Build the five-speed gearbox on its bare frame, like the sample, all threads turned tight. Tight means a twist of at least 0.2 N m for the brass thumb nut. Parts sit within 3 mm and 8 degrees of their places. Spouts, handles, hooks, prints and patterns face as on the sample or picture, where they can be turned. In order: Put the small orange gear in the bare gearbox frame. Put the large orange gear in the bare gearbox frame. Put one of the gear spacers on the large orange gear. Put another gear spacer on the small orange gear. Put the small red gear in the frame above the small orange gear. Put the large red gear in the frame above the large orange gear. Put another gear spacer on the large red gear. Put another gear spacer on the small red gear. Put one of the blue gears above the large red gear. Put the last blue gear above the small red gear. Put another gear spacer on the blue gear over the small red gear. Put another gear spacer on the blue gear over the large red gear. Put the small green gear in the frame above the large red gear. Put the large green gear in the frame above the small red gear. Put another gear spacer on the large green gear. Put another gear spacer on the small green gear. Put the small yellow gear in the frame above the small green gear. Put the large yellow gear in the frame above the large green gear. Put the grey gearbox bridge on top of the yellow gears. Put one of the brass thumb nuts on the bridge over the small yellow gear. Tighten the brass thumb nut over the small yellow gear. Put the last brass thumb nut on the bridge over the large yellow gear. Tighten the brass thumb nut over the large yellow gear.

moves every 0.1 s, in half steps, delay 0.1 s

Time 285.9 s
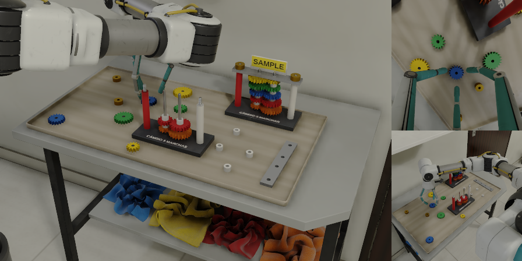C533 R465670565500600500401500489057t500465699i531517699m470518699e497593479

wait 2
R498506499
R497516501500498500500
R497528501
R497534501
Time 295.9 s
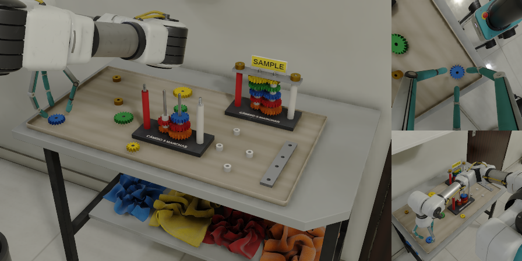C533 R403671540500600500400500502057t500465699i530518699m470517699e481601492

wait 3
R497500501
hold
hold
R498498499
hold
hold
R498506499
R498516499
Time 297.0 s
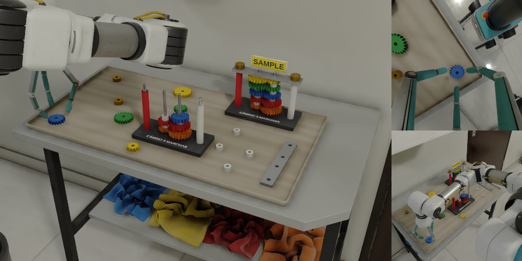C533 R402671540500600500400500502057t500465699i530518699m470517699e480601492

R498528499
R496534499
R497530497
R498522499
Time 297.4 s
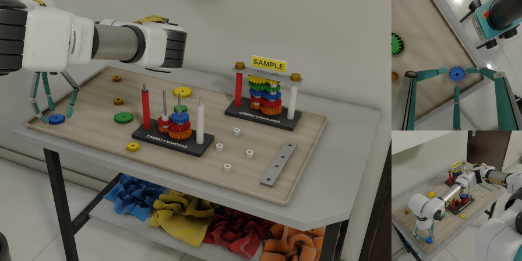C533 R402675540500600500400500502057t500465699i530518699m470517699e480603492

R498512499
hold
hold
hold
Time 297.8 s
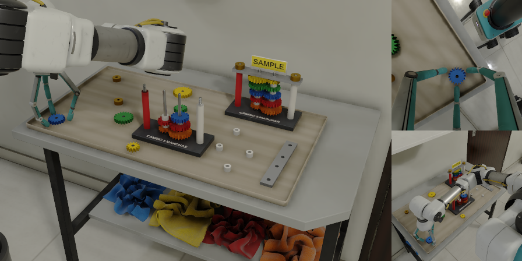C533 R402678540500600500400500502057t500465699i530517699m470517699e480605491

Rt500503500i498499500m502499500
Rt500505500i496498500m504498500
Rt500505500
Rt500505500i496498500m504498500
Rt500505500i496498500m503498500
Rt500505500i496498500m503498500
